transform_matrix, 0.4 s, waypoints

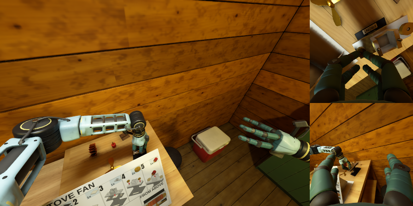R 438 -328 370, 60 80 -7, 73 -58 -37, 112, tips 19 -66 131, 19 66 131, -19 66 131, -19 -66 131. L 459 103 136, 0 0 -100, 97 -24 0, 6, tips 18 11 131, 19 -11 131, -19 -11 131, -19 11 131. Base. Camera 139 4 714, 78 5 -62, 7 -100 0
right matrix: 0.335 0.730 0.596 0.438 -0.168 -0.576 0.800 -0.328 0.927 -0.368 -0.070 0.370; gripper: 0.112; thumb: 0.019 -0.066 0.131; index: 0.019 0.066 0.131; middle: -0.019 0.066 0.131; ring: -0.019 -0.066 0.131
left matrix: 0.239 0.971 -0.003 0.459 0.971 -0.239 -0.001 0.103 -0.002 -0.003 -1.000 0.136; gripper: 0.006; thumb: 0.018 0.011 0.131; index: 0.019 -0.011 0.131; middle: -0.019 -0.011 0.131; ring: -0.019 0.011 0.131
base: 0.000 0.000 0.000

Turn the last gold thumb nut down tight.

right matrix: 0.334 0.730 0.596 0.438 -0.168 -0.576 0.800 -0.328 0.928 -0.367 -0.070 0.370
left matrix: 0.755 0.655 -0.003 0.448 0.655 -0.755 0.000 0.109 -0.002 -0.002 -1.000 0.130; index: 0.019 -0.012 0.132
